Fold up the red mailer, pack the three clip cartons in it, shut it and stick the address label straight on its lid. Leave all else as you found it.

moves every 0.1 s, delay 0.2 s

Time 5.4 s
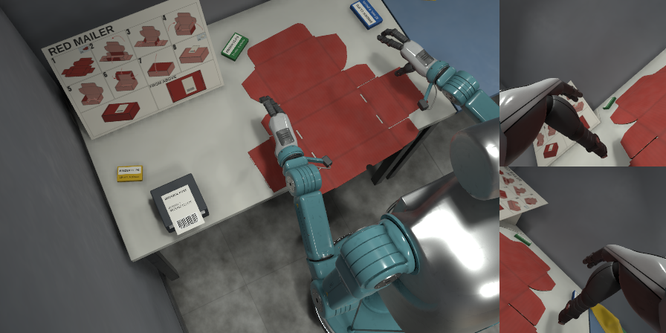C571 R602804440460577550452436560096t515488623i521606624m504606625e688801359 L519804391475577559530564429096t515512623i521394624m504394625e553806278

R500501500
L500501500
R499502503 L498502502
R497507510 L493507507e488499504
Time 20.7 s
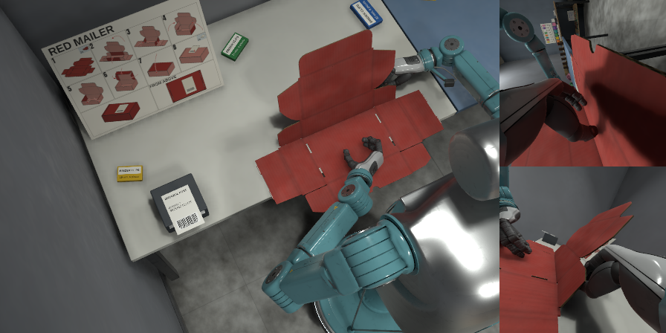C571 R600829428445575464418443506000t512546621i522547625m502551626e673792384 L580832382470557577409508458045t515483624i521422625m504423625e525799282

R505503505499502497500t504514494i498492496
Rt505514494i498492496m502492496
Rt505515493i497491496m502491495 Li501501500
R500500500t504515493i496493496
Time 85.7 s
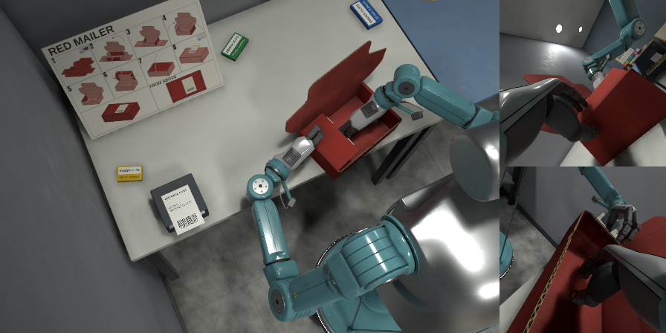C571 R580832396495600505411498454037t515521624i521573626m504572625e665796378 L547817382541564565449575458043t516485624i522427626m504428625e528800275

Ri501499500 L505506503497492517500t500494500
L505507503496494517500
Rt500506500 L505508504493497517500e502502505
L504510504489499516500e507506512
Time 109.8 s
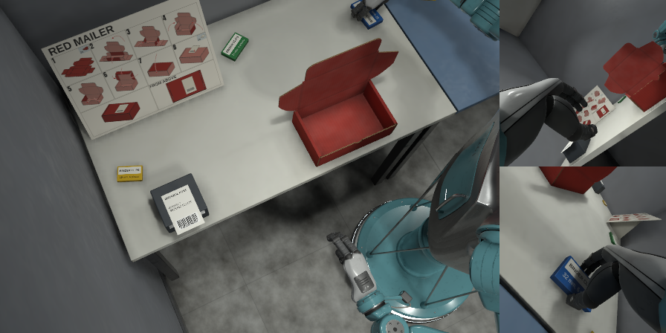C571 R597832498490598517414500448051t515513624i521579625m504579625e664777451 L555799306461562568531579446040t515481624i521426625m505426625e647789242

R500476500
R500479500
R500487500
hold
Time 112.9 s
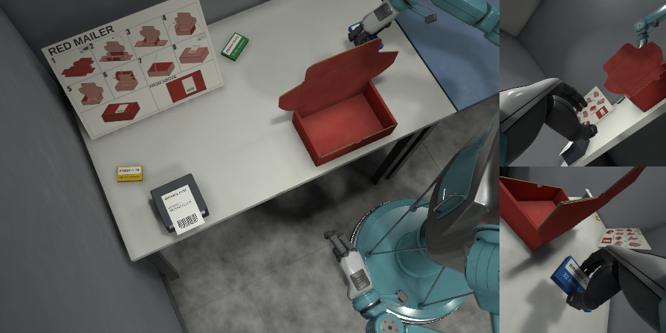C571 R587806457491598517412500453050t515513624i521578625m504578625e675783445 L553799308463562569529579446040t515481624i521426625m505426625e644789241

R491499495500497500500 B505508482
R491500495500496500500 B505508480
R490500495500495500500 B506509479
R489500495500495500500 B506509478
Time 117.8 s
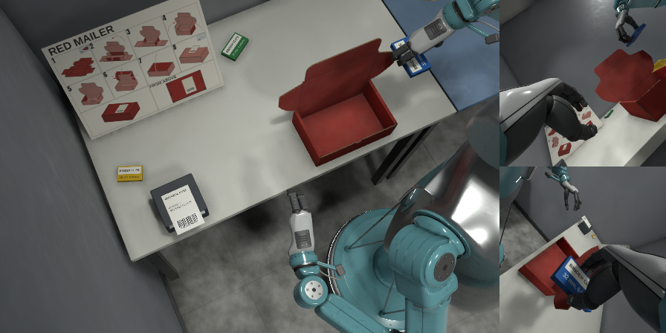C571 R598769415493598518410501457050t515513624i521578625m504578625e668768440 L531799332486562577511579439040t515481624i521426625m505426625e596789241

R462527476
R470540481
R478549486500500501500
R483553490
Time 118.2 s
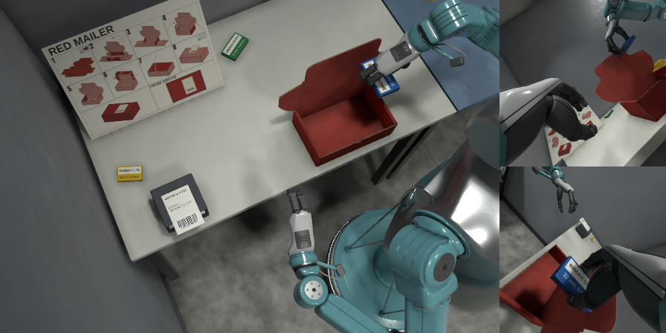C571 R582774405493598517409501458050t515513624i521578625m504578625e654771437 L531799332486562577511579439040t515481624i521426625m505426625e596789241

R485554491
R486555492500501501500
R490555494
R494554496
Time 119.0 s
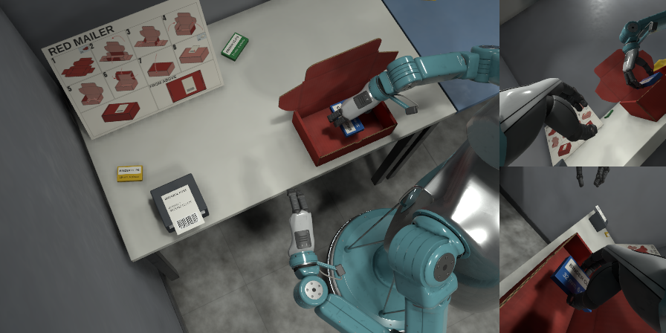C571 R570817398493598517409500459050t515513624i521578625m504578625e661789423 L531799332486562577511579439040t515481624i521426625m505426625e596789241

R500519501
R500511500
R500507499
R500506500
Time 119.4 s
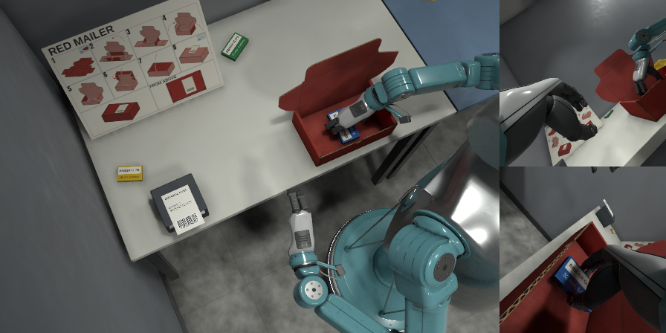C571 R571829398492598518409500459050t515513624i521578625m504578625e664791420 L531799332486562577511579439040t515481624i521426625m505426625e596789241

R500504500
hold
hold
Rt501511499i500493499m501495499 L493501513495501501500t500506500i500493500m499493500
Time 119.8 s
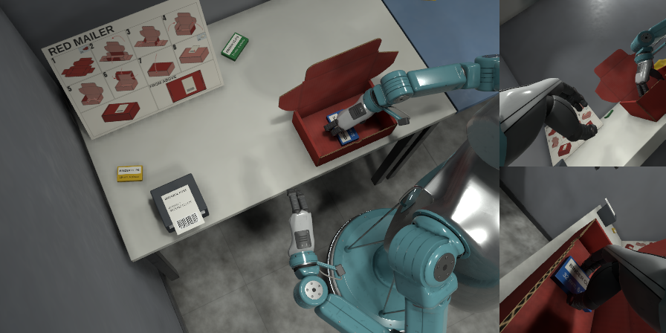C571 R571832398492598517409500459050t515513624i521578625m504578625e665792419 L531799332486562577511579439040t515481624i521426625m505426625e596789241

Rt500501500i501500500m500499500 L486502526490503502500t500512500i500488500m499488500
Rt500499500i500501500m500501500 L481503538486504503500t500516500i500484500m500484500
R500498500t500499500i500502500m500502500 L478504544484504503500t500518500i500483500m500483500e423500506
R500487500t500499500i500503500m500503500 L476503548483505504500t500518500i500485501m500482501e424504525
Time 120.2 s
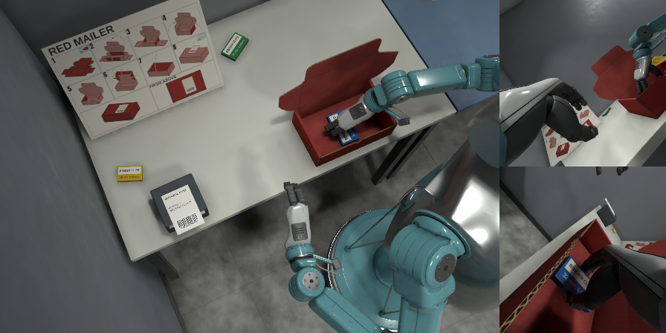C571 R571832398492598517409500459052t515512624i521578625m504578625e665792419 L528800337487567573508574434051t515486624i521420625m504420625e587789239

R499473501t500498500i500503500m500503500 L475503549482505504500t500516499i500485499m500484500e432508542
R499460501t500493500i500508500m500508500 L474504550482504504500e439507553
R502453501t500494500 L474504549482504504500e446504560
R511455506497499504500t500497500 L475503547482504504500
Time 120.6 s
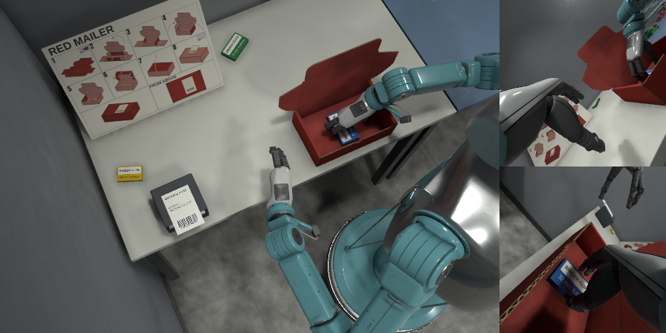C571 R571826398492598518409500459057t515510624i521581625m504581625e664791421 L519802357488582556499557418095t515508624i521398626m504398626e556791249

R523464513494498508500 L478503544484504504500
R534479520491497512500 L482502539486503503500
R540491523489496514500 L485502533488503503500
R544497523489496515500e580469502 L487502526490503502500
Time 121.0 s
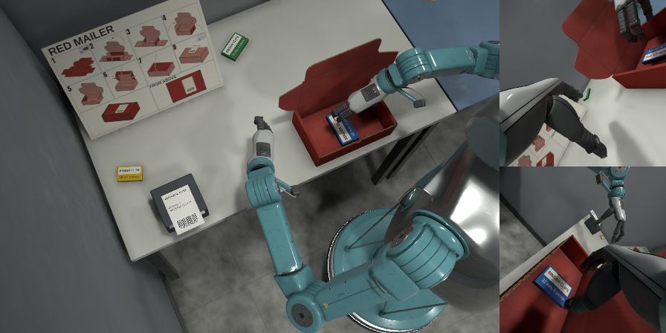C571 R575808401486598514410493458068t515505624i521588625m504588625e667786427 L509804376485592535491534406096t515512623i521396625m504394625e537791274

R545498522489496515500e574458500 L490502520493502502500
R542498519489497513500e561456497 L495501511
R538499517490498512500e548465490
R537500516491498511500e539478483 L500500500500500500500
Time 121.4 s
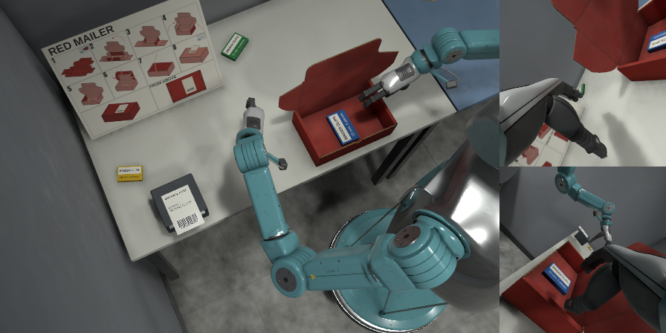C571 R592805409465594497417468455068t515505624i521588625m504588625e699773428 L503805387483596522486519403096t515512623i521395625m504394625e529786290

R538500518490498511500e533492475
R539499519490497512500e527506468
R539499519490497513500e520514466
R538500518490497512500e513516471
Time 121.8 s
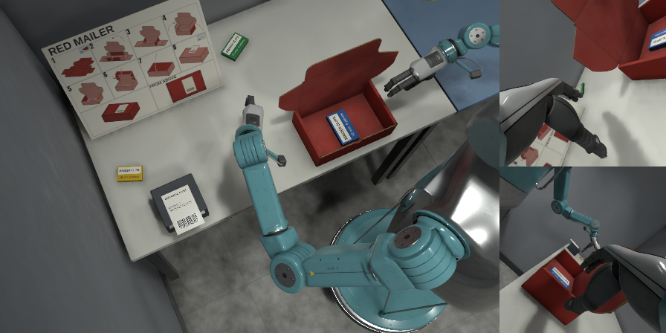C571 R607804415451585483425448459068t515505624i521588625m504588625e716763422 L503806388483596521486519403096t515512623i521395625m504394625e529786292

R533501517490498510500e506514479
R528501515491498508500
R523501512493498507500e499513487
R518501508495499505500e497515488
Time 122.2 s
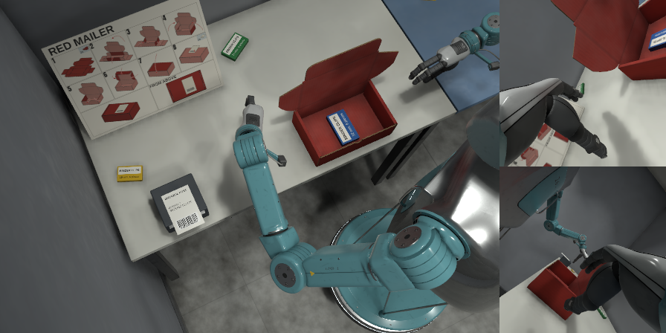C571 R622803422438572469438430464068t515505624i521588625m504588625e722768410 L503806388483596521486519403096t515512623i521395625m504394625e529786291

R510501505e498510492
Re499503498
R500501500500500500500
hold
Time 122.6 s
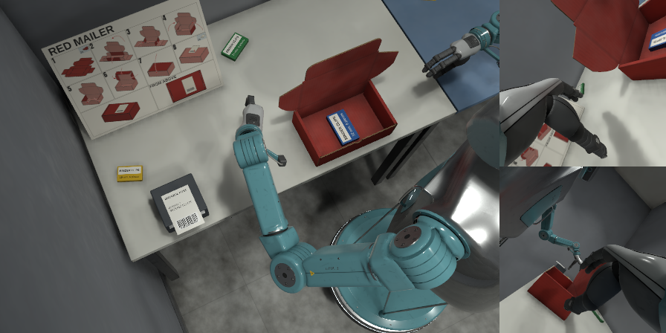C571 R630802425433564463444423469068t515505624i521588625m504588625e722773405 L503806388483596521486519403096t515512623i521395625m504394625e529786291

R500501500
hold
B502501498
B509504489
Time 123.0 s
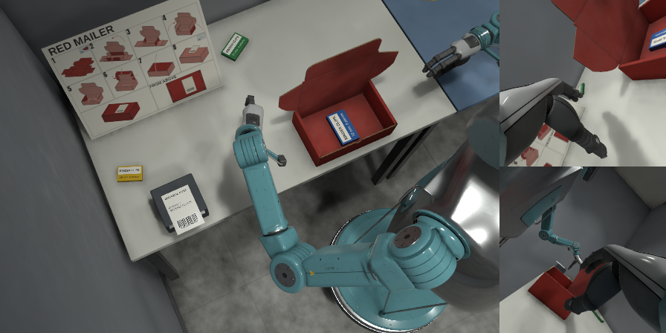C571 R630802425433564463444423469068t515505624i521588625m504588625e722774405 L503805388483596521486519403096t515512623i521395625m504394625e529786291

B522509473
B535515457
B546519445
B552521438
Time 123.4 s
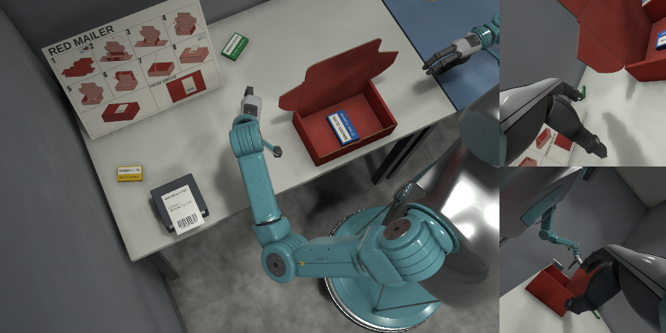C571 R630802427431564467442423472068t515505624i521588625m504588625e720774403 L501805397484596522481519404096t515512623i521395625m504394625e524786297

B555521436
L500500501 B552520438
B546518444
B536514456
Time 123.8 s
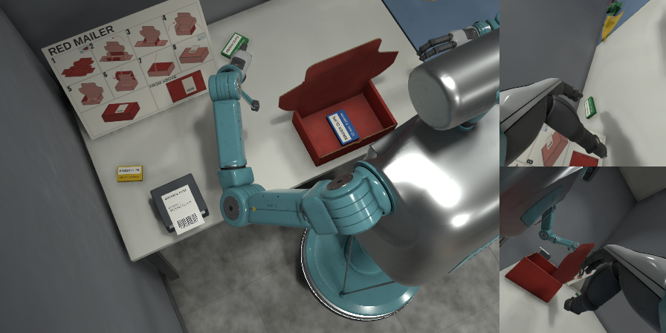C571 R627802438426564481438423483068t515505624i521588625m504588625e713774397 L495806432488596524463519409096t515512623i521395625m504394625e501786328

B524509471
B510504487
hold
hold
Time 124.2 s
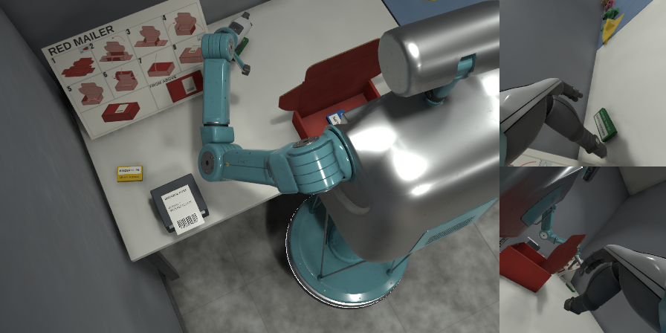C571 R628803445424564489436423491068t515505624i521588625m504588625e707774393 L496806455491596525453518414096t515512623i521395625m504394625e487786354

hold
hold
hold
hold
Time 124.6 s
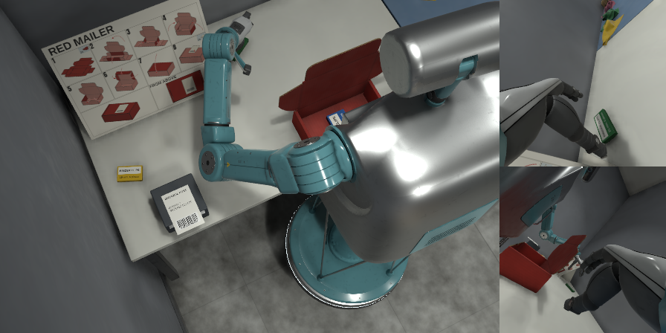C571 R628802444424564489436423491068t515505624i521588625m504588625e707774393 L496805454491596526453519414096t515512623i521395625m504394625e487786355

hold
hold
hold
hold
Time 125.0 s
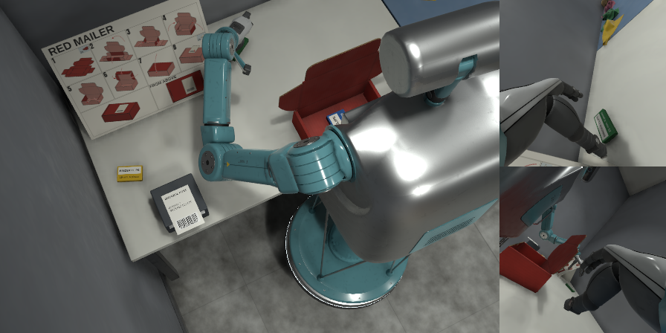C571 R628802444424564489436423491068t515505624i521588625m504588625e707774393 L496805454491596526453519414096t515512623i521395625m504394625e487786355

L498503512496501502500
L495507525492502505500
L494515532491502506500
L495524530491502506500
L497530521493502505500
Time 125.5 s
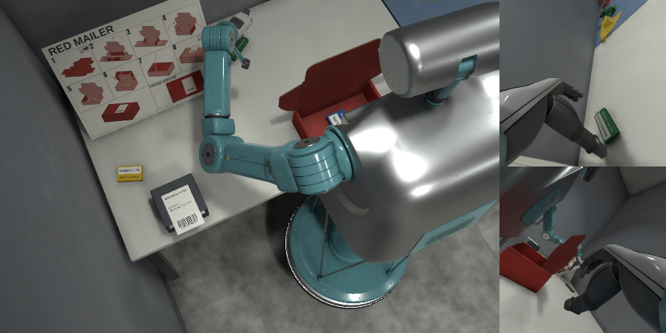C571 R628802444424564489436423491068t515505624i521588625m504588625e707774393 L495808460488597519451510414096t515512623i521395625m504394625e488782366

L498532512
L499530504499500501500
L500524501
L500514500
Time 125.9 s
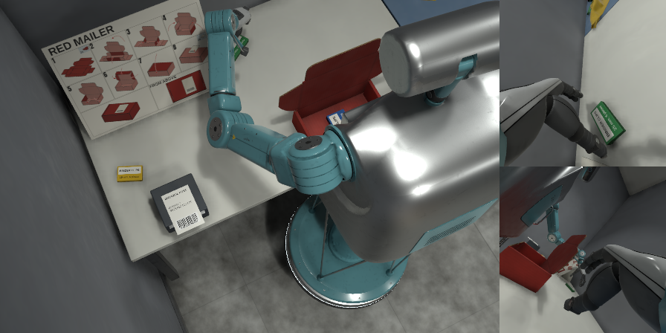C571 R628802444424564489436423491068t515505624i521588625m504588625e707774393 L493819468483598511448500414096t515512623i521395625m504394625e492780373

hold
hold
hold
hold
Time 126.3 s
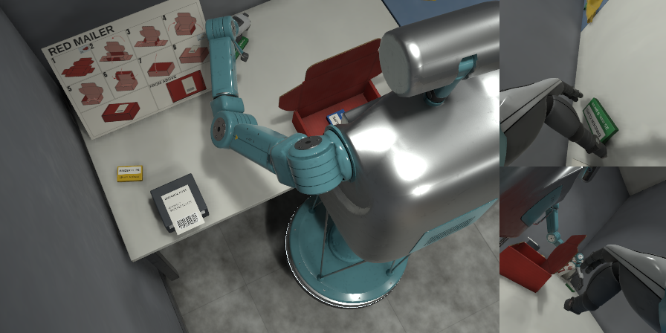C571 R628802444424564489436423491068t515505624i521588625m504588625e707774393 L493825468482598511449500414096t515512623i521395625m504394625e494781373

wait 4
L500507500t500493502i500503501m500503501
L499513501500499500500t500491501i500505500m500506500
L500514501
L500511500t500495500i500502500m500504500
L500510500t500495500m500505500
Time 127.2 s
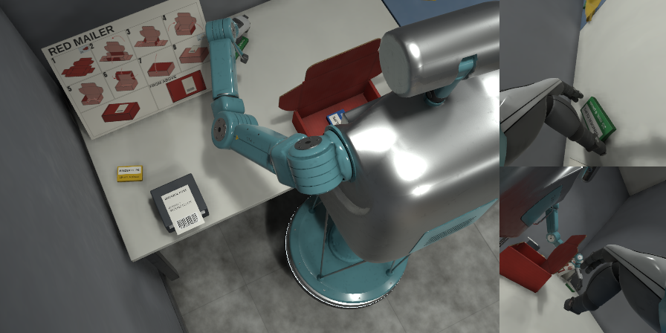C571 R628802444424564489436423491068t515505624i521588625m504588625e707774393 L493828468482598510449500414095t515507624i521399626m504396626e495782373

L500510500t500494500i500497498m500505500
L501507500t500499500i500492498m500505500
Lm500505500
Lm500501500
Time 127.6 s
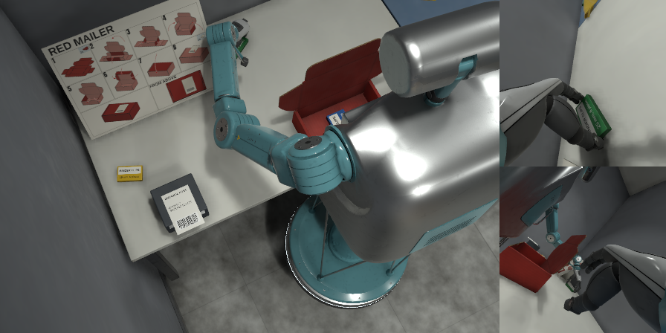C571 R628802444424564489436423491068t515505624i521588625m504588625e707774393 L493832468482598511449500414084t515502624i521404627m504403625e496782373

Lt501489501i500502501m500502500
L499497500t501480501i500509502m500504500
L499492500t501474500i500513503m500508500
L499485500t500478500i500511502m500511500
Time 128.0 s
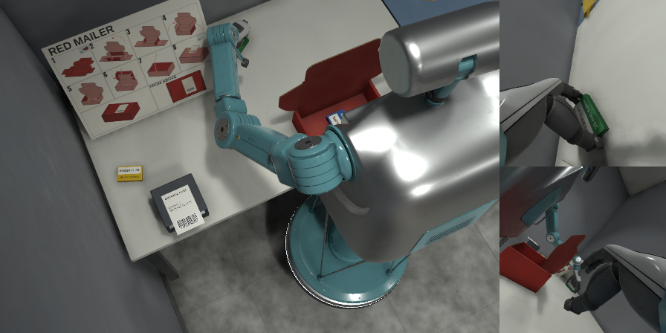C571 R628802444424564489436423491068t515505624i521588625m504588625e707774393 L493833468482598511449500414086t515502624i521398625m504404625e496783373

L500479500t500479499i500511502m500513500
L500477500
L500478500
L500486500t500478499i500509502
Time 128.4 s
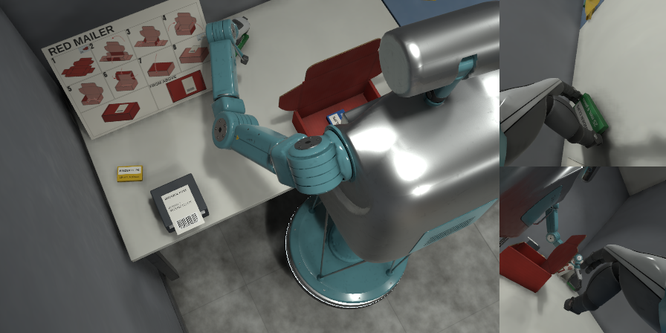C571 R628802444424564489436423491068t515505624i521588625m504588625e707774393 L493827468482598511449500414079t515497625i521402627m504403625e494782373

hold
hold
hold
L500489500
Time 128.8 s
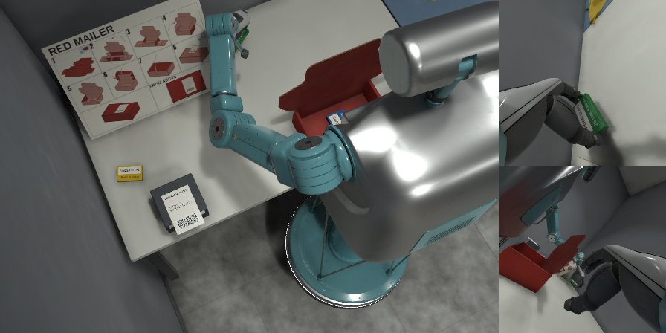C571 R628802444424564489436423491068t515505624i521588625m504588625e707774393 L493821468482598511449500414080t515497625i521402627m504404625e493780373

L500478500
L500472501
L500474501
L500477500
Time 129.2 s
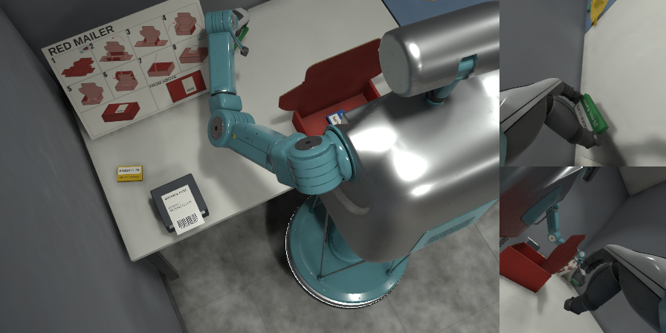C571 R628802444424564489436423491068t515505624i521588625m504588625e707774393 L493817468482598511449500414080t515498625i521402627m504404625e492779373

L500482500
L500489500
hold
hold
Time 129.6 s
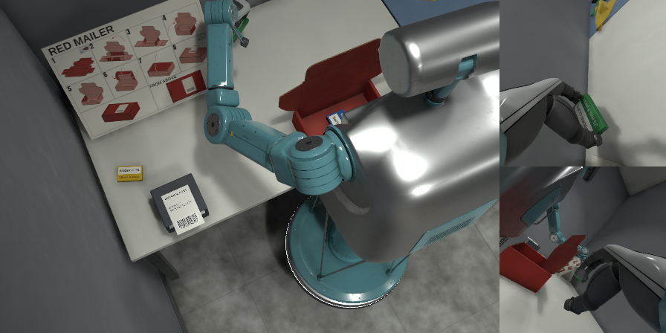C571 R628802444424564489436423491068t515505624i521588625m504588625e707774393 L493807468482598511449500414080t515498625i521402627m504404625e490776375

hold
B496501500
B485504501
B471509501
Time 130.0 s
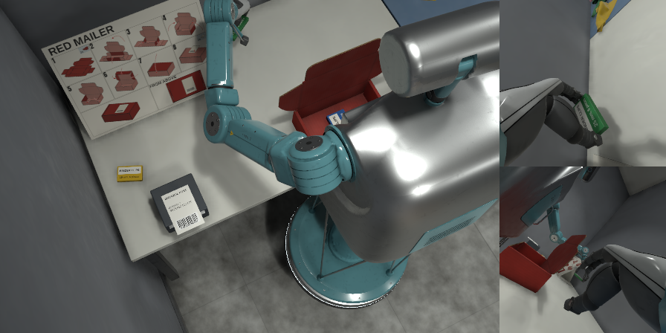C571 R628803444424564489436423491068t515505624i521588625m504588625e707774392 L493807468482598510449500414080t515498625i521402627m504404625e490776374

B458513502
B449516502
B446517502
B449516502
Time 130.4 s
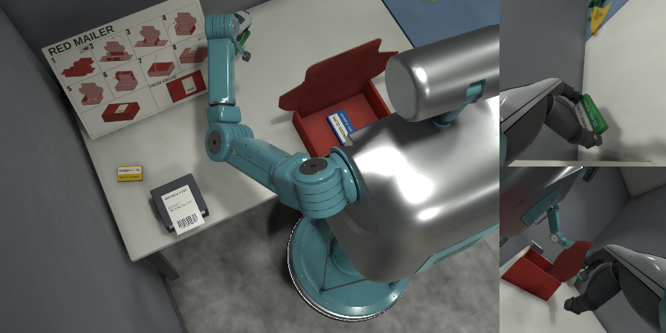C571 R629802430424564489436423490068t515505624i521588625m504588625e708774382 L494807453482598510450500414080t515498625i521402627m504404625e492776363

B456513501
B467510501
B481506501
hold
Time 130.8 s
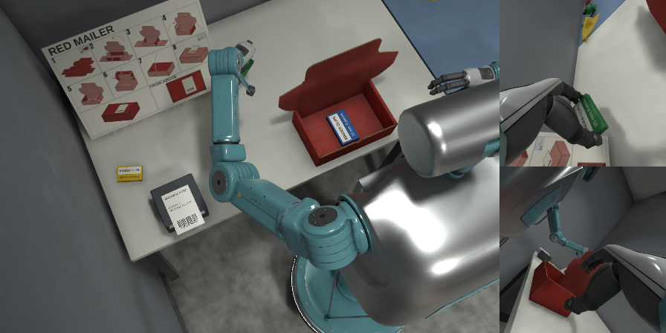C571 R632802406424564489437423490068t515505624i521588625m504588625e711774356 L497806429482598511450500413080t515498625i521402627m504404625e495776336

hold
hold
hold
hold
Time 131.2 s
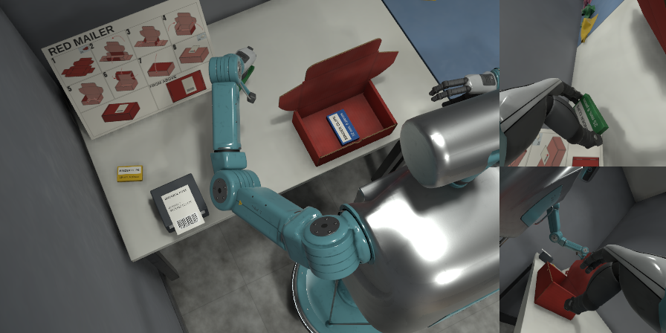C571 R632803405424564489437423490068t515505624i521588625m504588625e712774354 L497807428482598510450500413080t515498625i521402627m504404625e495776334

hold
hold
L499500486500502500500
L497500471500505500500
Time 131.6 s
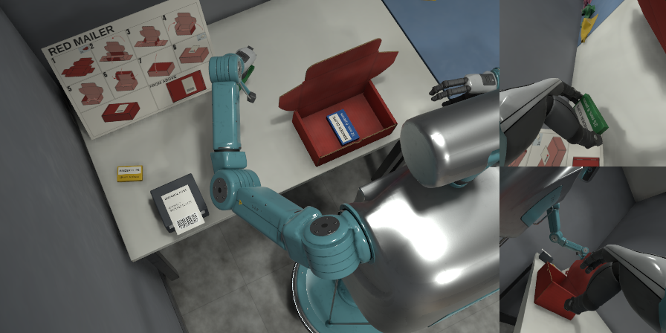C571 R632802405424564488437423490068t515505624i521588625m504588625e712774354 L497807428482598510450500413080t515498625i521402627m504404625e495776334

L495501459500507500500
L495500453500508500500t499478499i499509502m501511500
L497500449499509500500
L501500448499509500500
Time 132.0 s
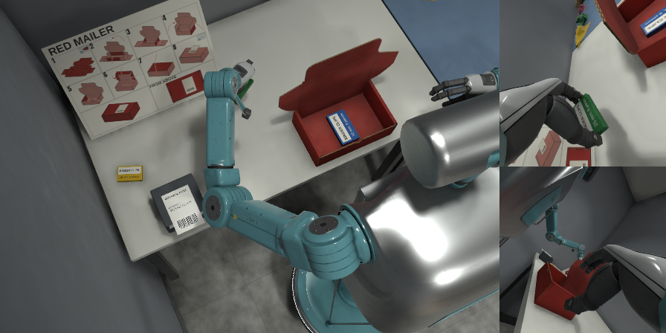C571 R632802405424564488437423490068t515505624i521588625m504588625e712774354 L495807415483598512444500417080t515498625i521402627m504404625e491779325

L512501450499509500500
L524501454499509499500
L534500461499509499500
L542500469500509500500
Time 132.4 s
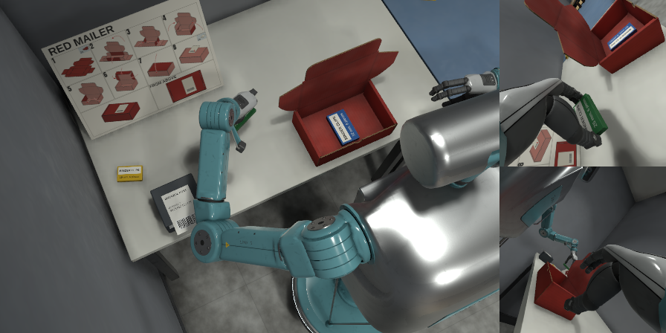C571 R632802405424564489437423490068t515505624i521588625m504588625e712774354 L498807394484598514434500425080t513498624i521402627m504404625e485781306

L548500479500509500500t502478500
L551500488499508499500
L551500500499508499500
L551500510500508500500e520515530
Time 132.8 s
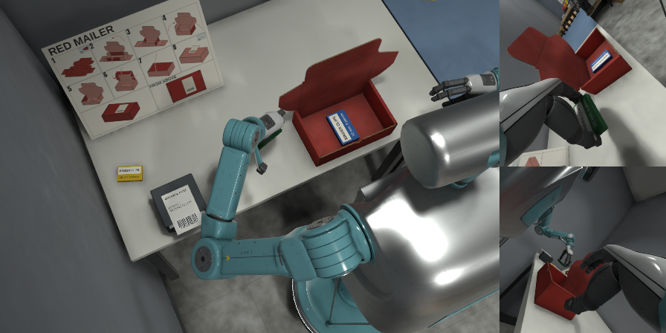C571 R632802405424564489437423490068t515505624i521588625m504588625e712774354 L516807382486598516425500434080t514498624i521402627m504404625e485783296

L551500516500508500500e524514536
L550500518500508499500e525511537
L549500519500508499500e526508537
L549500519500508500500
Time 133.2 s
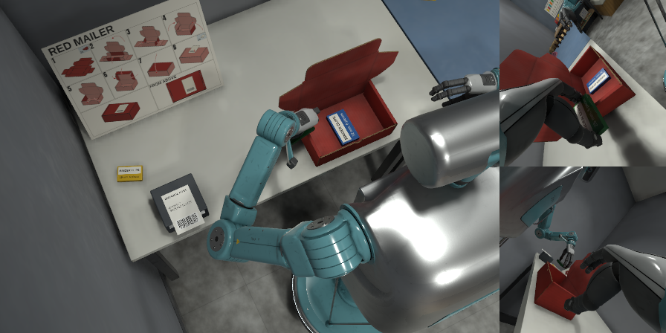C571 R632802405424564488437423490068t515505624i521588625m504588625e712774354 L540807387488598517417500444080t514498625i521402627m504404625e496790311

L550499519500508500500
L549501518500507500500
L542511516500506499500
L533521513501505499500
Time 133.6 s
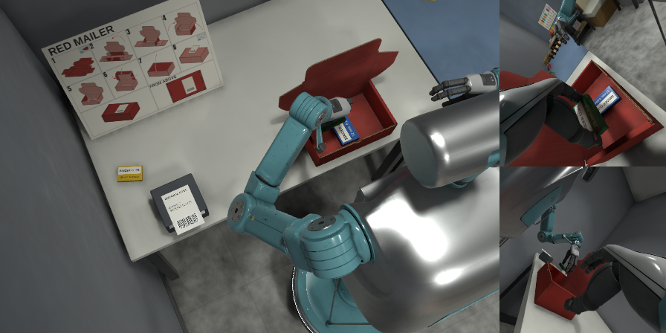C571 R632802405424564488437423490068t515505624i521588625m504588625e712774354 L559807394490598518412499453080t514498625i521402627m504404625e504791323

L519530508501503499500
L507534503
L500532500
L499526500
